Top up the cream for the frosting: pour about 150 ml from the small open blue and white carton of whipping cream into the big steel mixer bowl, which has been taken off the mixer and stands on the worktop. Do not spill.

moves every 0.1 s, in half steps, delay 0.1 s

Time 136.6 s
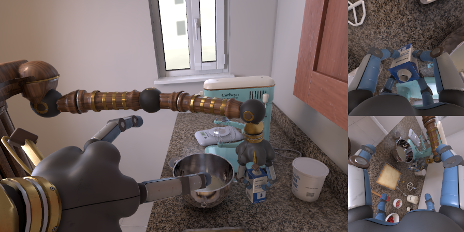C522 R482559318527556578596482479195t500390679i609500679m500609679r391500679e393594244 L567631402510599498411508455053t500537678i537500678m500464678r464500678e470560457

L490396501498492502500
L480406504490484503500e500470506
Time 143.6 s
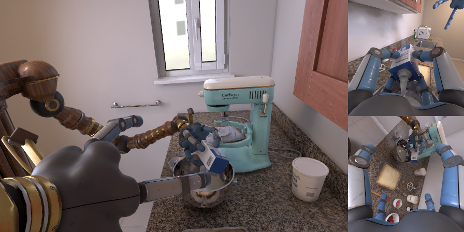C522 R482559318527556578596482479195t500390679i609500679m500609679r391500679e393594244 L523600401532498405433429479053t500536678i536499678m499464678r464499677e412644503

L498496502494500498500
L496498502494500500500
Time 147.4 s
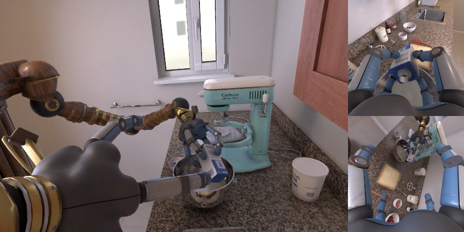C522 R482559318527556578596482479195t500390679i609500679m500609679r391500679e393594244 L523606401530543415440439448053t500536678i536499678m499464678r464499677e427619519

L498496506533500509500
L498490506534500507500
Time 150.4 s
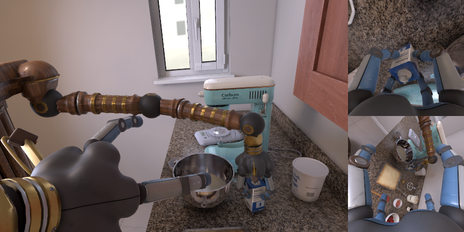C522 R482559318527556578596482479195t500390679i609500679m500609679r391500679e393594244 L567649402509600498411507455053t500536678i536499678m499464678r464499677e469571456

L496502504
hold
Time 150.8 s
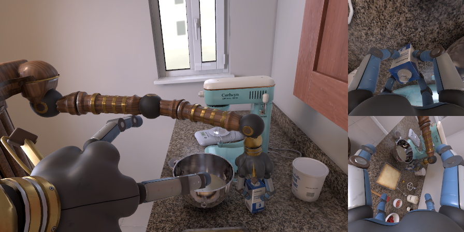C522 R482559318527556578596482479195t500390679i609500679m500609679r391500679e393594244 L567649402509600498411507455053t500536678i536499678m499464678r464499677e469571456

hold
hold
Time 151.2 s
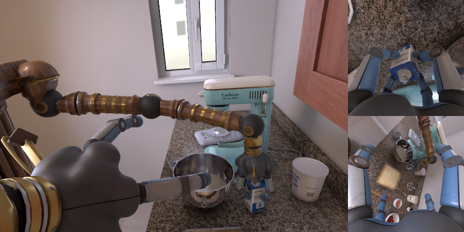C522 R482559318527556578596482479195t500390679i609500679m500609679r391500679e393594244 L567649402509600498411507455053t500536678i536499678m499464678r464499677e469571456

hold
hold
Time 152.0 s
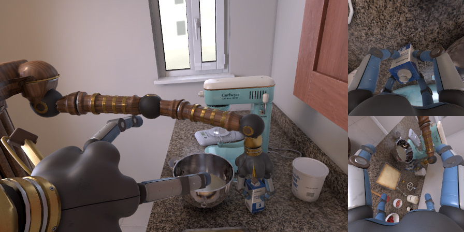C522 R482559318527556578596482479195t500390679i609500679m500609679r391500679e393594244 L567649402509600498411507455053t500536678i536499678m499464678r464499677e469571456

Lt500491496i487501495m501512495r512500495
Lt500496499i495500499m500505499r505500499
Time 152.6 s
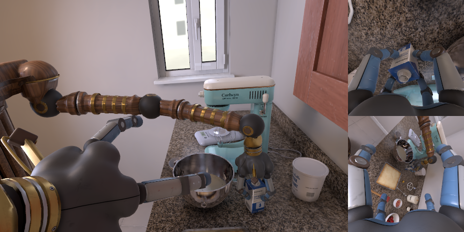C522 R482559318527556578596482479195t500390679i609500679m500609679r391500679e393594244 L567649402509600498411507455056t500538678i538499678m499462678r462499678e469571456

Lt500506500i505500500m500495500r495500500
Lt500511500i511501500m501488500r489501500
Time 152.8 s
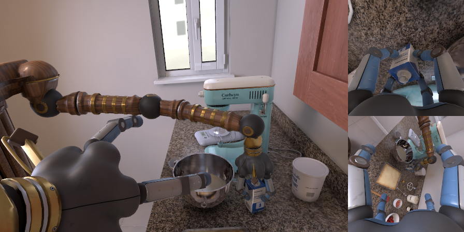C522 R482559318527556578596482479195t500390679i609500679m500609679r391500679e393594244 L567650402509600498411507455058t500539678i539499678m499461678r461499678e469571456

Lt500515500i515501500m501485500r484501500
L496498504r487501501
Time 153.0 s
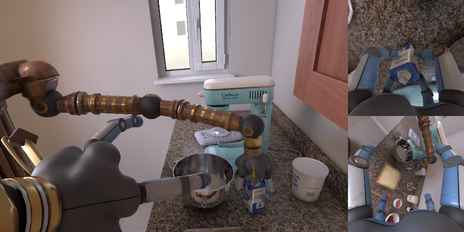C522 R482559318527556578596482479195t500390679i609500679m500609679r391500679e393594244 L567650402509600498411507455068t500544678i543499678m499457678r457499678e469571456

Li508501501m500493501
hold
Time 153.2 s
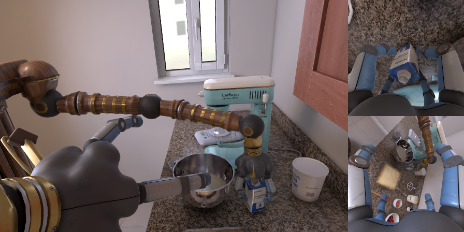C522 R482559318527556578596482479195t500390679i609500679m500609679r391500679e393594244 L567650402509600498411507455086t500553679i552500678m500448678r447500678e469571456

L496496502
L496486502
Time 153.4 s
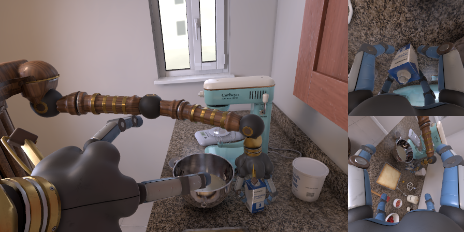C522 R482559318527556578596482479195t500390679i609500679m500609679r391500679e393594244 L567650402509600498411507455091t500555678i555500679m500445679r445500679e469571456

L496472504t500501500
L494456503
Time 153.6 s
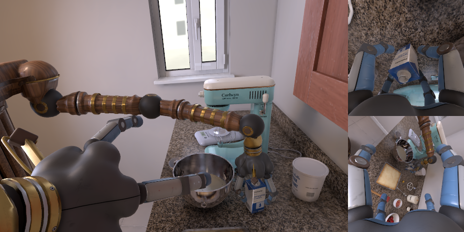C522 R482559318527556578596482479195t500390679i609500679m500609679r391500679e393594244 L567648402509600498411508455091t500555678i555500679m500445679r445500679e469570457

L492442503
L487424507
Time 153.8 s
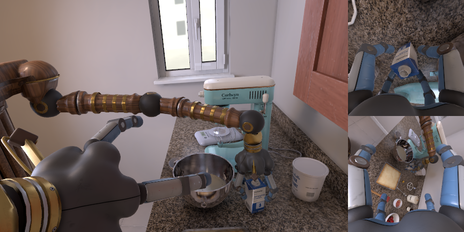C522 R482559318527556578596482479195t500390679i609500679m500609679r391500679e393594244 L566644402509600498411508455092t500556678i555500679m500445679r445500679e469569457

L481414508e499472516
L471412510499500494500e501474542
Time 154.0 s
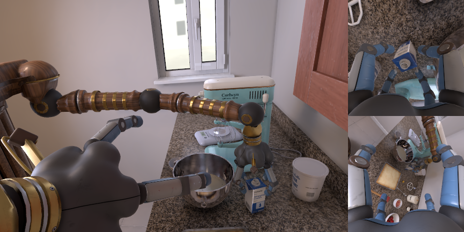C522 R482559318527556578596482479195t500390679i609500679m500609679r391500679e393594244 L565637402510600498411508455092t500556678i555500679m500445679r445500679e469565460

L463418511497500488500
L457428514495502484500
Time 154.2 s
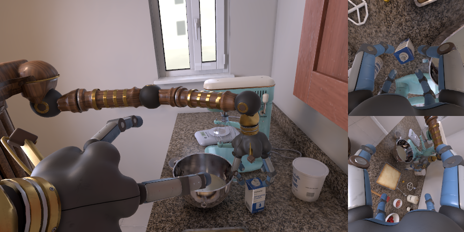C522 R482559317527556578596482479195t500390679i609500679m500609679r391500679e393594244 L562625403514599498411511455092t500556678i556500679m500445679r445500679e469560472

L451438516494502481500
L447448516492500481500
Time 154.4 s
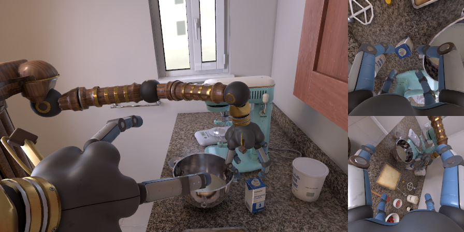C522 R482559318527556578596482479195t500390679i609500679m500609679r391500679e393594244 L559619404519598496412515455092t500556678i556500679m500445679r445500679e468559477

L445458513493500483500
L451470514495500486500
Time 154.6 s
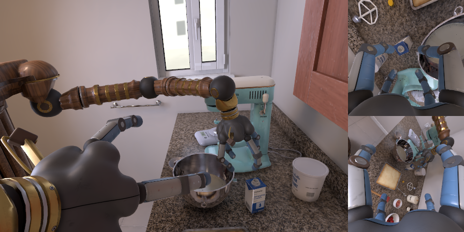C522 R482558318527556578596482479195t500390679i609500679m500609679r391500679e393594244 L552612406528596493414522455092t500556678i556500679m500445679r445500679e464557492

L461480511497500492500
L471488510498500498500
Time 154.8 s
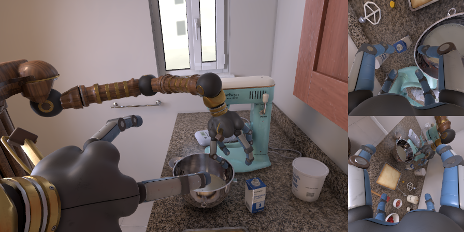C522 R482558318527556578596482479195t500390679i609500679m500609679r391500679e393594244 L548609407533594492415526454092t500556678i555500679m500445679r445500679e463557496

hold
hold
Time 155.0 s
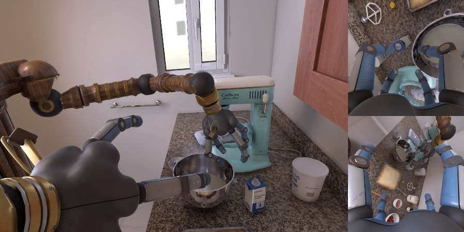C522 R482558318527556578596482479195t500390679i609500679m500609679r391500679e393594244 L545608407534594492415527454092t500556678i556500679m500445679r445500679e462556499

L498500502
hold
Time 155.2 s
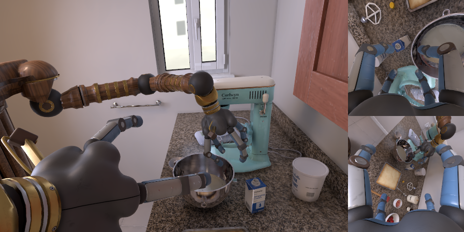C522 R482559318527556578596482479195t500390679i609500679m500609679r391500679e393594244 L545608408534594492415526454092t500556678i556500679m500445679r445500679e462556499

hold
hold
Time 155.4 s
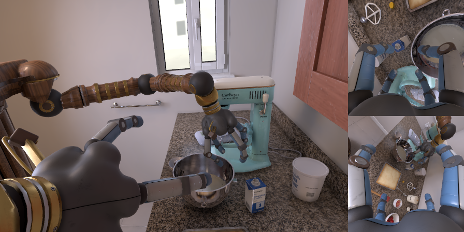C522 R482559318527556578596482479195t500390679i609500679m500609679r391500679e393594244 L545608408534594492415526454092t500556678i556500679m500445679r445500679e462556499

hold
hold
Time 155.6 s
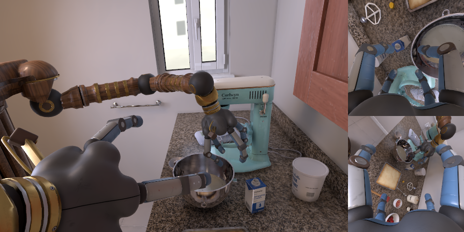C522 R482559318527556578596482479195t500390679i609500679m500609679r391500679e393594244 L545608408534594492415526454092t500556678i555500679m500445679r445500679e462556499

hold
hold
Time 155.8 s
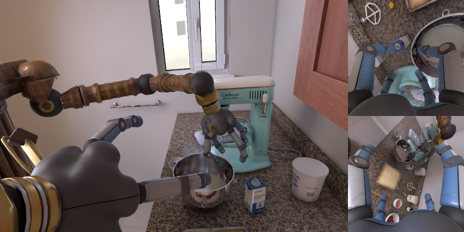C522 R482559318527556578596482479195t500390679i609500679m500609679r391500679e393594244 L545608408534594492415526454092t500556678i556500679m500445679r445500679e462556499

hold
hold
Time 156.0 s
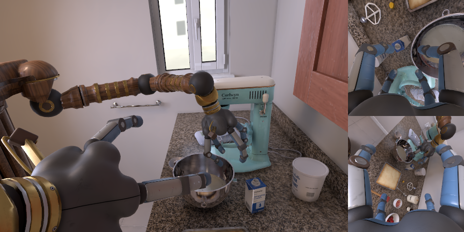C522 R482559318527556578596482479195t500390679i609500679m500609679r391500679e393594244 L545608408534594492415526454092t500556678i556500679m500445679r445500679e462556499

hold
hold
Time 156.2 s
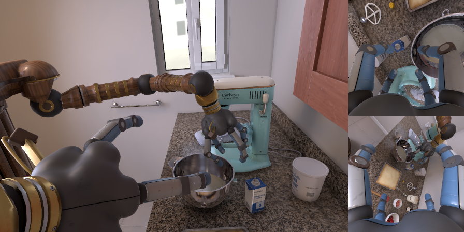C522 R482559318527556578596482479195t500390679i609500679m500609679r391500679e393594244 L545608408534594492415526454092t500556678i556500679m500445679r445500679e462556499

hold
hold
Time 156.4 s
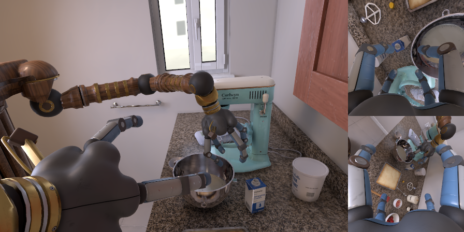C522 R482559318527556578596482479195t500390679i609500679m500609679r391500679e393594244 L545608408534594492415526454092t500556678i556500679m500445679r445500679e462556499

hold
hold
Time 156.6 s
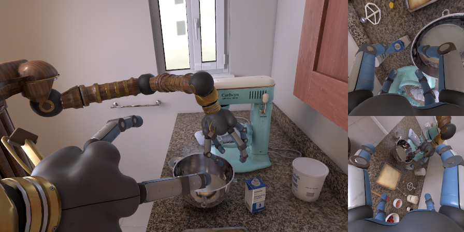C522 R482559318527556578596482479195t500390679i609500679m500609679r391500679e393594244 L545608408534594492415526454092t500556678i556500679m500445679r445500679e462556499

done
